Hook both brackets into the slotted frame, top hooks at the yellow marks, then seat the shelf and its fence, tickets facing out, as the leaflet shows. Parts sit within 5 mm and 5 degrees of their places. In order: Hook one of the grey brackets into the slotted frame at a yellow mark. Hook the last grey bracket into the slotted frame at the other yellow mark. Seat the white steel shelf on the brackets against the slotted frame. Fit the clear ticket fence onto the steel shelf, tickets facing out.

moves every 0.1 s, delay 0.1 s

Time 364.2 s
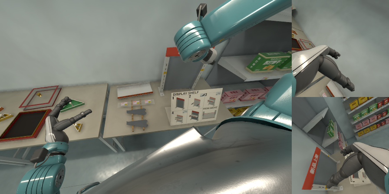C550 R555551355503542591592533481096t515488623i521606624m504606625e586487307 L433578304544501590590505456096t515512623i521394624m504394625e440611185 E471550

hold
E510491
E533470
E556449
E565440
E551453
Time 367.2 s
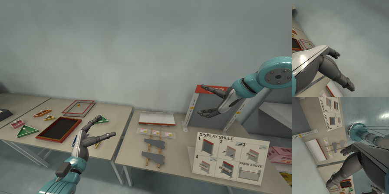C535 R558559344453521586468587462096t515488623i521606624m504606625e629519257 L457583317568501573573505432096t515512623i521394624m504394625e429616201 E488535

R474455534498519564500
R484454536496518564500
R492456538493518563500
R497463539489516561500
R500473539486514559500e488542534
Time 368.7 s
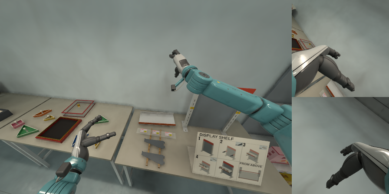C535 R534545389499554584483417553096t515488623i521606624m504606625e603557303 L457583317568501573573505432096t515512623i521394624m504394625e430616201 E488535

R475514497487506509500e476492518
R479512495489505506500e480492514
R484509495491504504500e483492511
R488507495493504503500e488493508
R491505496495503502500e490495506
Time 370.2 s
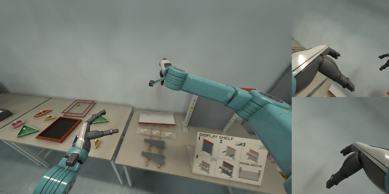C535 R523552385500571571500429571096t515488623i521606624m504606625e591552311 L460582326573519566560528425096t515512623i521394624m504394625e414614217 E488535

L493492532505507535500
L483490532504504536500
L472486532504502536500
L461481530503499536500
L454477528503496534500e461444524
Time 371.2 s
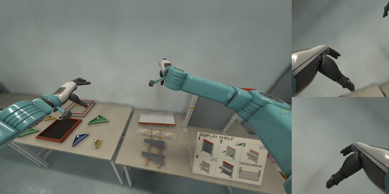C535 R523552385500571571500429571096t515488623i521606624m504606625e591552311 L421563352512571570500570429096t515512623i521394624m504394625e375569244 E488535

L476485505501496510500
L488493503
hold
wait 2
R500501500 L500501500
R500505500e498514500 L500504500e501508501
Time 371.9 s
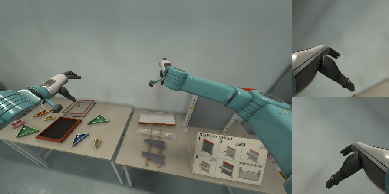C535 R523552385500571571500429571096t515488623i521606624m504606625e591552311 L414559354504571571497571429096t515512623i521394624m504394625e374565244 E488535

R500510500e496526500 L500509500e502516502
R500515501e495532500 L501515501e503522502
R500518501500500500500e495533500 L500519501e503525502
R499523500e495537500 L500523500e502528501
R500527500e495540500 L500527500e502531501
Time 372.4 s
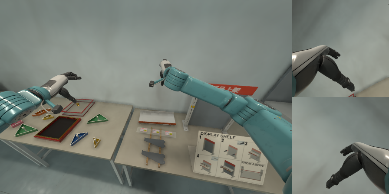C535 R523553384500571571500429571096t515488623i521606624m504606625e589561311 L414560353504571570497571429096t515512623i521394624m504394625e375569244 E488535

R500526501e495537500 L500525500e502530502
R500523501e496532501 L500523500e501527502
R500522500e496531501 L500522500e501526502
R500522500e496532501 L500523500e501526502
R500523500e496531501 L500522501e501526502
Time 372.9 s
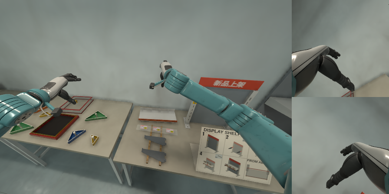C535 R523555383500571571500429571096t515488623i521606624m504606625e587568309 L414561351504571571497571429096t515512623i521394624m504394625e376572242 E488535

R499521500e496529502 L500521501e501524503
R500521500e496529502 L500521500e500524502
R500521500e496529502 L500520500e500524503
R500521501e496529502 L500521500e500525503
R500522501e495530502 L500522500e500525502
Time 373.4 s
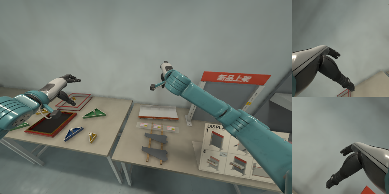C535 R524554380500571571500429571096t515488623i521606624m504606625e586572307 L415561349504571571497571429096t515512623i521394624m504394625e377574241 E488535

R500521500e495529502 L500522500e500525503
R500521500e495529503 L500521500e500525503
R500523500e495531502 L500522500e500526503
R500523500e495531502 L500523500e500526503
R500522500e494530503 L500522500e500525503
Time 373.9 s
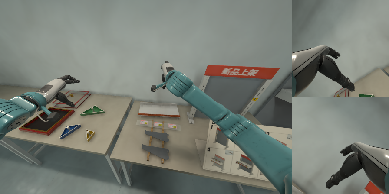C535 R525555377500571571500429571096t515488623i521606624m504606625e584576305 L416561346504571570497571429096t515512623i521394624m504394625e378576239 E488535

R500521500e494530503 L500521500e500525503
R500521500e493531502 L500522500e500526503
R500521500e493531503 L500521500e500525504
R500521500e491532503 L500520500e500526504
R500518499e490531504 L500518500e500525505
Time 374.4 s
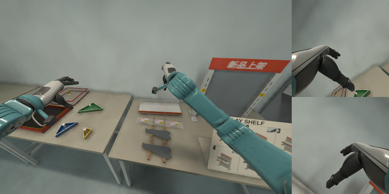C535 R525554373500571571500429571096t515488623i521606624m504606625e582582303 L417561342504571570497571429096t515512623i521394624m504394625e378579237 E488535

R500514499e489528505 L500515500e500523506
R500509499e489522503 L500509499e500517505
Re490515500 Le502510503
hold
hold
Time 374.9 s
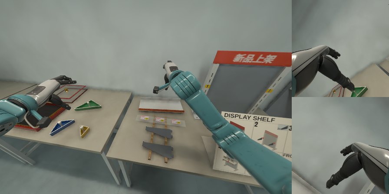C535 R526551370500571571500429571096t515488623i521606624m504606625e577584301 L417558339504571571497571429096t515512623i521394624m504394625e379579236 E488535

hold
hold
hold
B500502499
B501509496
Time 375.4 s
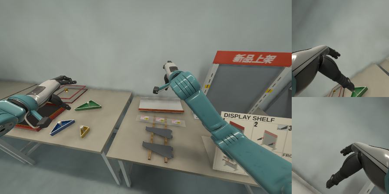C535 R526552370500571571500429571096t515488623i521606624m504606625e577585301 L417558339504571571497571429096t515512623i521394624m504394625e379579236 E488535

B503518492
B504526488
B505534484
B507542481
B508548478
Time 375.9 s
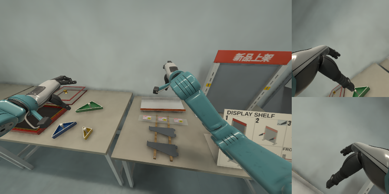C535 R526552370499571571500429571096t515488623i521606624m504606625e577585301 L417558339504571571497571429096t515512623i521394624m504394625e379579236 E488535

B508553475
B509558473
B510562471
L499501500 B511565470
B511566470
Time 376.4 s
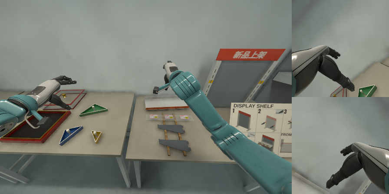C535 R526552370500571571500429571096t515488623i521606624m504606625e580585302 L417559339504571570497571429096t515512623i521394624m504394625e383579235 E488535

B511566469
B511565469
B511563470
B510561472
B509557474
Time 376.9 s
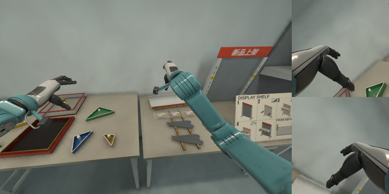C535 R526552370500571571500429571096t515488623i521606624m504606625e580585302 L417559339504571570497571429096t515512623i521394624m504394625e382579235 E488535

B508551476
B508545479
B506539482
B505532485
B504524489
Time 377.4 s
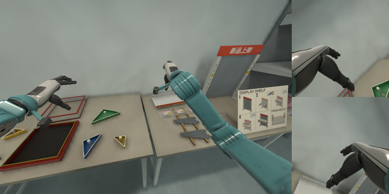C535 R526552370500571571500429571096t515488623i521606624m504606625e578585301 L417559339504571571497571429096t515512623i521394624m504394625e380579236 E488535

B502515493
B500506497
hold
hold
hold
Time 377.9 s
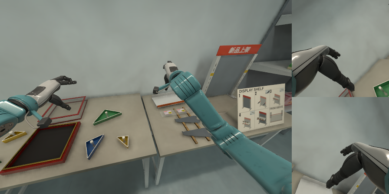C535 R526552370500571571500429571096t515488623i521606624m504606625e577585301 L417559339504571571497571429096t515512623i521394624m504394625e379579236 E488535

hold
hold
hold
Re505496501
Re516485505
Re524475507
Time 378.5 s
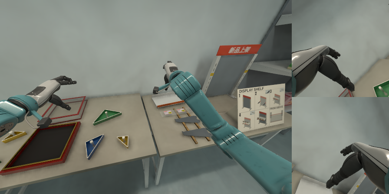C535 R526552370500571571500429571096t515488623i521606624m504606625e580582302 L417559339504571571497571429096t515512623i521394624m504394625e379579236 E488535

Re525470507
Re523469506
R500500500e521468504
Re518468503
Re514473502
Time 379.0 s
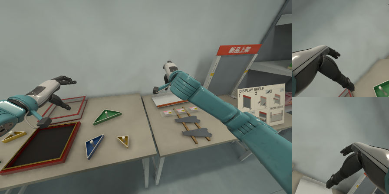C535 R526552370500571571500429571096t515488623i521606624m504606625e592566305 L417559339504571571497571429096t515512623i521394624m504394625e379579236 E488535

hold
hold
hold
hold
Le496495499
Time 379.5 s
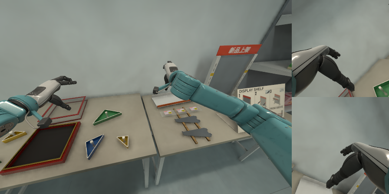C535 R526552370500571571500429571096t515488623i521606624m504606625e594562305 L417559339504571571497571429096t515512623i521394624m504394625e379579236 E488535

Le490485496
Le487477494
Le487475494
Le489477495
hold
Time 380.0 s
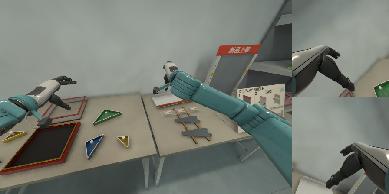C535 R526552370500571571500429571096t515488623i521606624m504606625e593562305 L417558339503571571497571429096t515512623i521394624m504394625e373569233 E488535

hold
hold
R507509498498500500500t500501501i500499501m500498500
R514519496495500500500t500507501i500493501m500493500
R522530494491500500500t500511501i500491501m500488500e523503485
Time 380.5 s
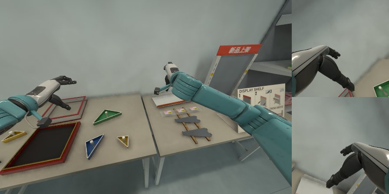C535 R530557369500574567500433574094t515492624i521601625m504602625e596563303 L417558339504571571497571429096t515512623i521394624m504394625e373568233 E488535

R528539492489500500500t500508501m500489500e530502479
R533545491487500500500t500506500i500495500m500495500
R534547491486500500500t500504500
R534548491486500500500t500511501i500493501m500498500
R535548491486500500500t499500500i500499500m500499500
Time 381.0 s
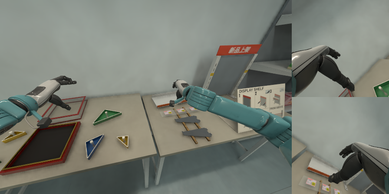C535 R545580364500587550499450587076t515502625i521593626m504594625e612565290 L417559339504571571497571429096t515512623i521394624m504394625e373568233 E488535

R535547491486500500500t500498500
R535547491487500500500
R534547491487501500500
R533546491487501500500e514489483
R532544492487500499500
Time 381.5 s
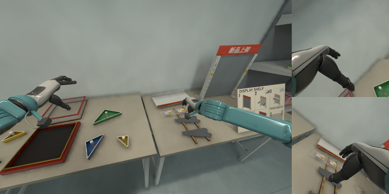C535 R566608358501597525500475597077t515501625i521593625m504593625e623561278 L417559339504571571497571429096t515512623i521394624m504394625e373568233 E488535

R532541492487500499500
R531540492487500500500
R531538492488500500500
R529536492489500500500
R528534493490500500500
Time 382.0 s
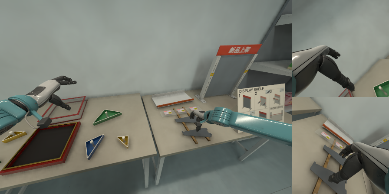C535 R580627354501600505500495600077t515501625i521593625m504593625e626559273 L417559339504571571497571429096t515512623i521394624m504394625e373568233 E488535

R523527495491500500500
R516519496494500500500
R508510497497500500500
hold
hold
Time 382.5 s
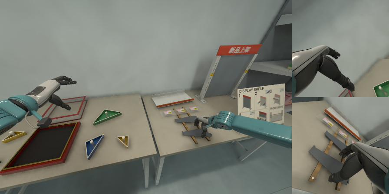C535 R588635351501600495499505600077t515501625i521593625m504593625e626560273 L417559339504571571497571429096t515512623i521394624m504394625e373568233 E488535

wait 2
R499508500
R498515500
R499517500
R499515500
R500509499
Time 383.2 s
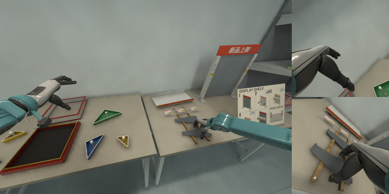C535 R587641351501600495499505600077t515501625i521593625m504593625e625563274 L417559339504571571497571429096t515512623i521394624m504394625e373568233 E488535

hold
R500500500
hold
Rt500502500i500497500m500497500
Rt500508500i500492500m500492500
Rt500511500i500488500m500488500
Rt500511500i500488500m500488500
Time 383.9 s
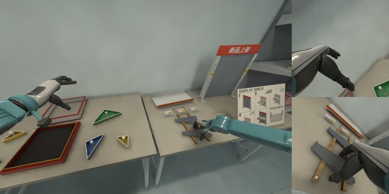C535 R587642351501600495499505600068t515505625i521588625m504588625e625563274 L417559339504571571497571429096t515512623i521394624m504394625e373568233 E488535

Rt500510500i500488500m500488500
Rt500510500i500488500m500501500
Rt500499500i500498500m500500499
Rt500506499i500499499m500498499
Rt501513498i500494498m500494499
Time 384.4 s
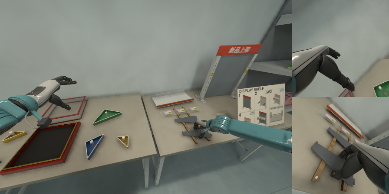C535 R587642351501600495499505600051t515512625i521576626m504581625e625563274 L417559339504571571497571429096t515512623i521394624m504394625e373568233 E488535

Rt501518497i500490498m500493499
hold
Rt501515497i499487498m500492499
Ri499487498
Rt501514498i499487498m500494500
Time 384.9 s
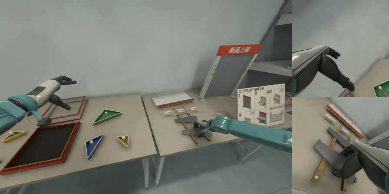C535 R587643351501600495500505600032t515523623i521570624m504571624e625563274 L417559339504571571497571429096t515512623i521394624m504394625e373568233 E488535

Rt500511498i500492499m500495500
Rt500509498i500494499m500495499
Rt500510498i500494500m500495500
R500500500500500496500t500509498i500495500m500495500
R499498500500500488500i500495500m500496500
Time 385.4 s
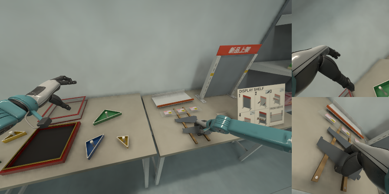C535 R587642351503600495500505600007t516537621i521556623m504562624e624564274 L417559339504571571497571429096t515512623i521394624m504394625e373568233 E488535

R497496500500500483500t500506499i500495499m500495500
R498495501500500481500t500505499i500494498m500496499
R498496501500500481500t500503500i500495499m500497500
R498496501500500481500t500501500i500496499m500498500
R498496500500500481500i500497500m500497500
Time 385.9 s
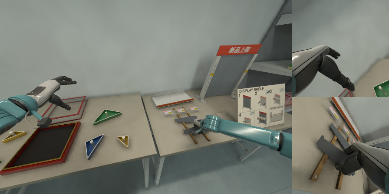C535 R588641351532595495501505600002t515539622i521554623m504559624e619569280 L417559339504571571497571429096t515512623i521394624m504394625e373568233 E488535

R498496500500500481500t500500501i500499500
R498495501500500481500t500499501i500500501e484509515
R498496501500500481500t500498501e483509515
R499497500500500485500e486508511
Rt500498501i500501500m500499500
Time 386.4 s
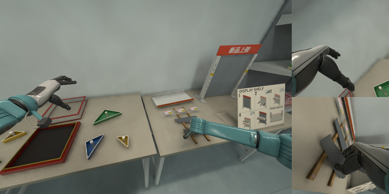C535 R588638352564577495503504600004t515536623i521554624m504557624e611574286 L417559339504571571497571429096t515512623i521394624m504394625e373568233 E488535

R500500500500500498500
hold
Rt500497501i500507501m500505501
R500499500t500503500i500499501m500501500
R500496499t500505500
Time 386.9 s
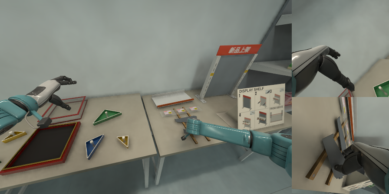C535 R588638352565576495503504600010t515534624i521558625m504560625e610575287 L417559339504571571497571429096t515512623i521394624m504394625e373568233 E488535

R500495500m500499500
R500493500t500499500i500494500
R500493500t501506498i500496498m500497499
R500493500t502514495i499492496m500495498
R500493500t503522492i499490494m500493497
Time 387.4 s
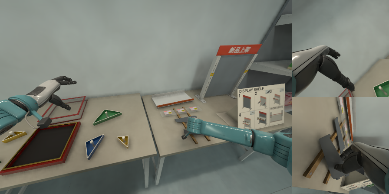C535 R588634352565576495503504600001t515539624i521552625m504557625e611573287 L417559339504571571497571429096t515512623i521394624m504394625e373568233 E488535

R500492500t502518493i499489495
R500491500i499487495
R500491500m500495498
R500493500
hold
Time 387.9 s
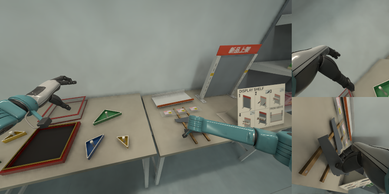C535 R588631352565576495503504600000t516541623i523552625m504556624e612572286 L417559339504571571497571429096t515512623i521394624m504394625e373568233 E488535

hold
hold
Rt503516493
hold
hold
hold
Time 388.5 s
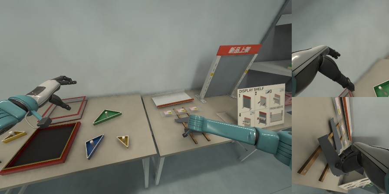C535 R588630352565576495503504600000t516541623i523552625m504556624e612572286 L417559339504571571497571429096t515512623i521394624m504394625e373568233 E488535

Rt502517493
Rt501517493
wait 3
R499488500
R498476500500499500500
R495464500500496501500
R490457500499492502500
